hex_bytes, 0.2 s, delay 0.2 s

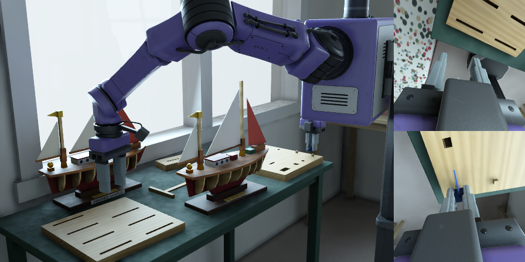R 470 530 1827, 0 100 0, -74 0 67, 16. L -211 385 1040, 0 100 0, 51 0 86, 45. Base. Camera 598, 0 24 97, 100 2 0

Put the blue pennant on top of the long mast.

98890B6A67F7802801FC980080080080080080086B800800800
